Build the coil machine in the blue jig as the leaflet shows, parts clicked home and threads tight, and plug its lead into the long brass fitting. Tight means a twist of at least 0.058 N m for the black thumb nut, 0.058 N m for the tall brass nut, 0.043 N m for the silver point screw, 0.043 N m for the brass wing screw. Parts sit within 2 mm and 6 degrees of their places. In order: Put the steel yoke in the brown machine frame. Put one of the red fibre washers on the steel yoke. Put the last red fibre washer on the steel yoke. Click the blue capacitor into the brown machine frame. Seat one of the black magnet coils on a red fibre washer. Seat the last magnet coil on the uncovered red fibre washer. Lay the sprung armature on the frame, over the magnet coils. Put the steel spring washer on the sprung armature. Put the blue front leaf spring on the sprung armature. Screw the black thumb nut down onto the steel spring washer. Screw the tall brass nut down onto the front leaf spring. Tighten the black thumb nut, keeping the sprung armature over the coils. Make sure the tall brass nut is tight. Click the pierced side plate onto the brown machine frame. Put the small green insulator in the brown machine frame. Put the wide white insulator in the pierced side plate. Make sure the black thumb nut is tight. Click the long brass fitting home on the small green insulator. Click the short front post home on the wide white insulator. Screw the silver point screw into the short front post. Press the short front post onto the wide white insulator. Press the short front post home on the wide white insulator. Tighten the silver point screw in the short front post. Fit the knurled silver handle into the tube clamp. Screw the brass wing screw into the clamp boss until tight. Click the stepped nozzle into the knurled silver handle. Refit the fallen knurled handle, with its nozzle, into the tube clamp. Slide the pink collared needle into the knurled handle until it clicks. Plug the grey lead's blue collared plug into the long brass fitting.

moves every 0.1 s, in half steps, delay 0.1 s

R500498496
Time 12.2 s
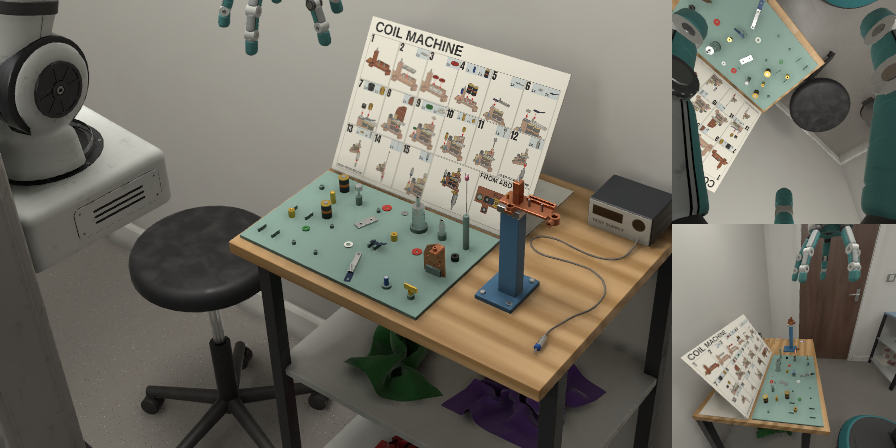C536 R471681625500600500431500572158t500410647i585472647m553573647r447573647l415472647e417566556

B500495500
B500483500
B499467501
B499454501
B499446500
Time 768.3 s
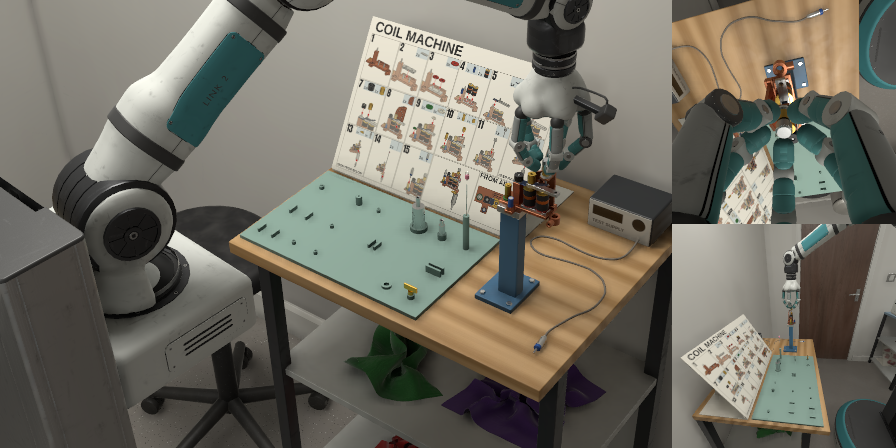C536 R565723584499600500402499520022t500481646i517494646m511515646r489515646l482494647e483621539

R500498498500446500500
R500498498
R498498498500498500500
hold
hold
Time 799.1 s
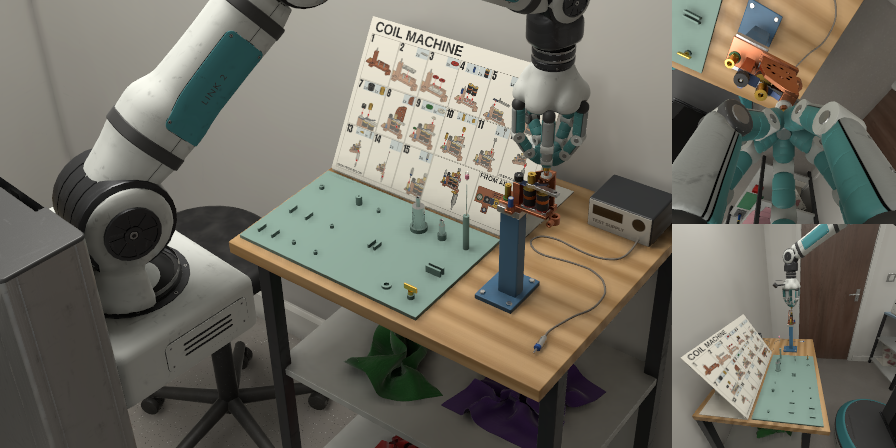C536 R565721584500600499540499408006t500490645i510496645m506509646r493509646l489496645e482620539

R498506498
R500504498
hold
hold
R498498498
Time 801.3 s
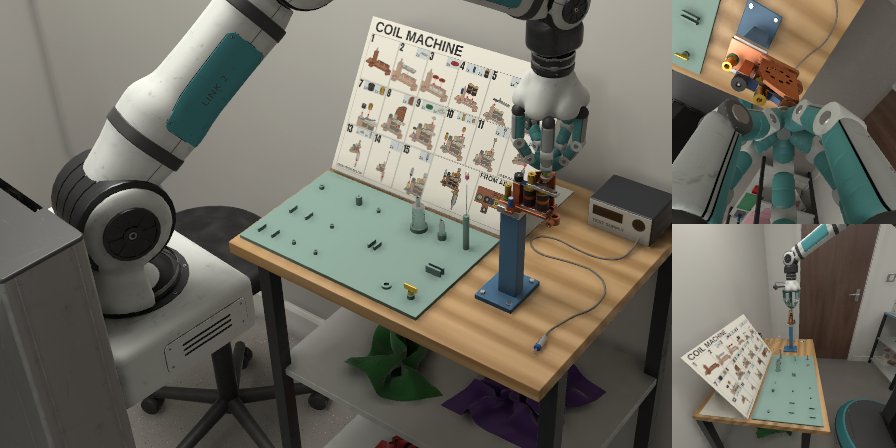C536 R565723584500600499540499408006t500490645i510497645m506509646r493509646l489496645e483621539

R498512498
hold
R500512498
hold
hold
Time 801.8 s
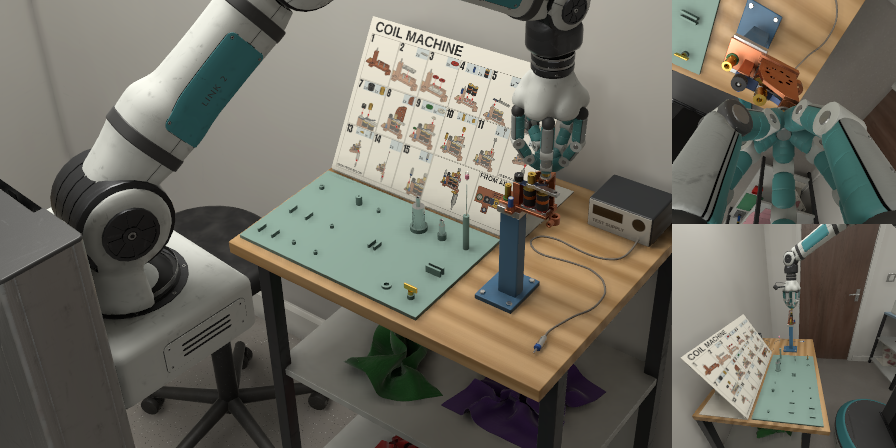C536 R565723584500600499540499408006t500490645i510497645m506509646r493509646l489496645e483621539

R500514498
R500516498
R500520498
hold
R498520498
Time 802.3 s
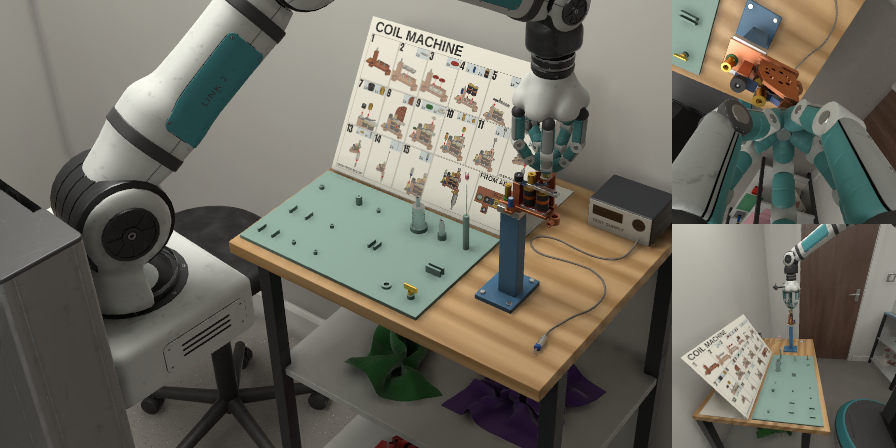C536 R565724584500600499540499408006t500490645i510496645m506509646r493509646l489496645e483621540

hold
hold
R500522498
R500524498
R500526498
R498528498i468511471r521471470
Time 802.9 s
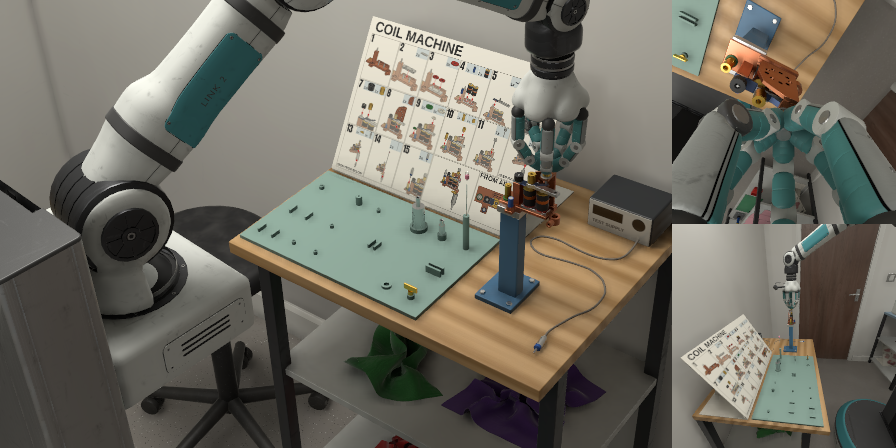C536 R565724584501600499540499408006t500490645i509496645m505509646r493509646l489496645e483621540

hold
hold
hold
hold
R500520500
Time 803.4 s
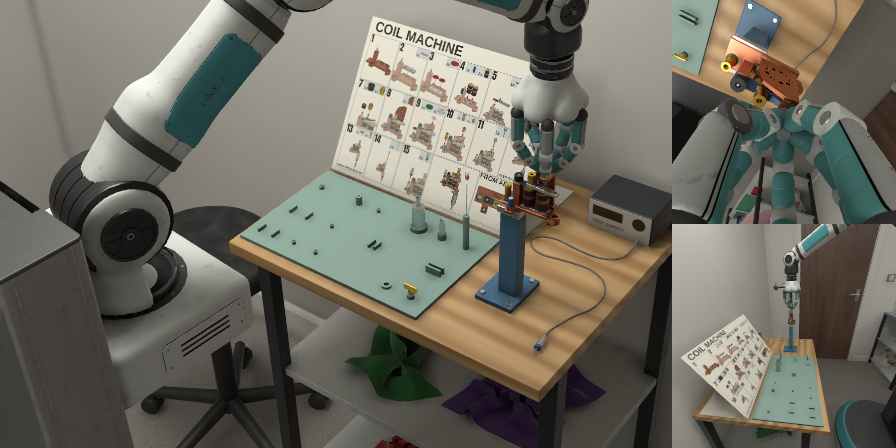C536 R565724584501600499540499408006t500490645i509496645m505509646r493509646l489496645e483621540

R500516498
R500510498
R500504498
R500502498
R500500498
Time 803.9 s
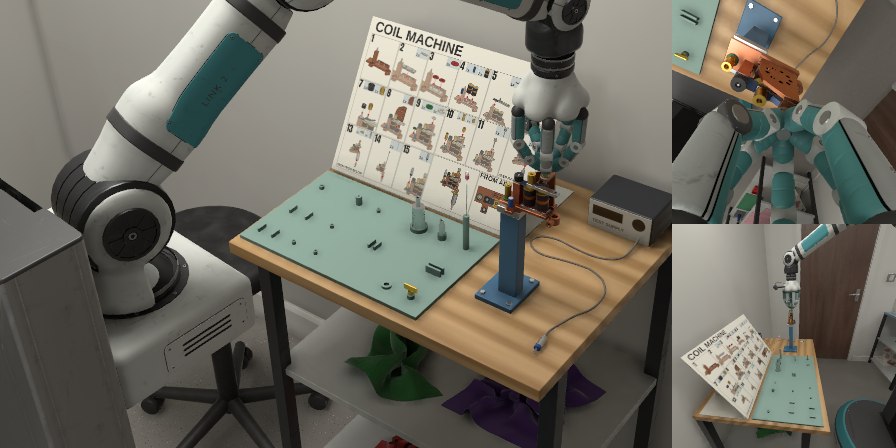C536 R565724584500600499540499408006t500490645i510497645m505509646r493509646l489496645e483621539

R498498498
hold
hold
hold
R498496498
R498494498
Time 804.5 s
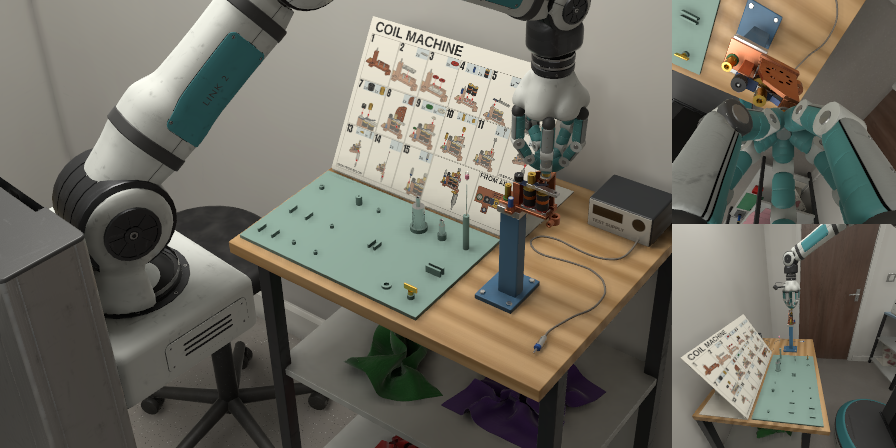C536 R565723584500600499540499408006t500490645i510497645m506509646r493509646l489496645e483621539

hold
hold
R500494498
R500490498
R500488498
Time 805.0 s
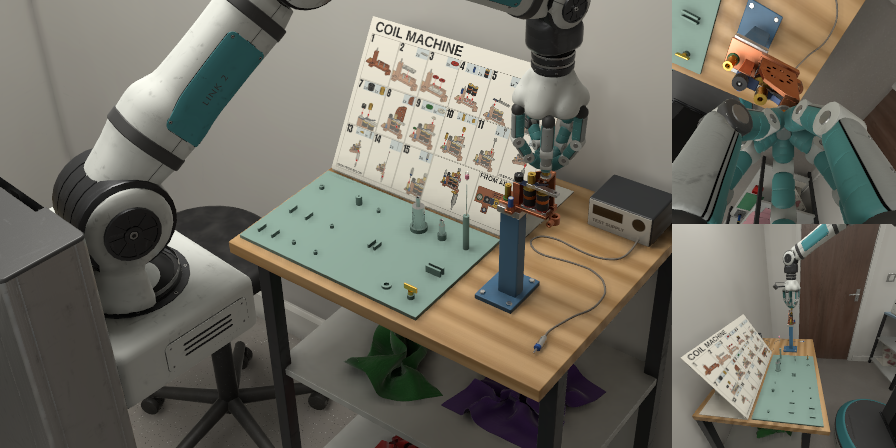C536 R565723584500600499540499408006t500490645i510497645m506509646r493509646l489496645e482620539

R498488498
hold
hold
R498504498
R500506498
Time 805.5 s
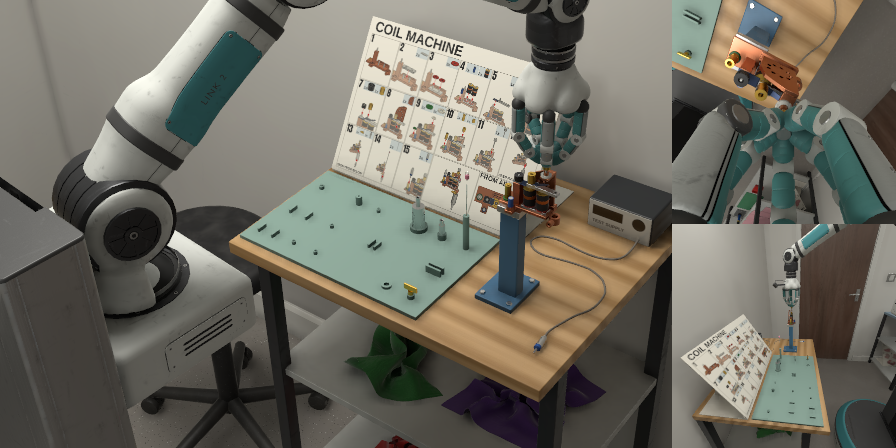C536 R565721584500600499540499408006t500490645i510497645m506509646r493509646l489496645e482620539

R500508498
R498508498
R498506498
R498504498
R500504498i467509471
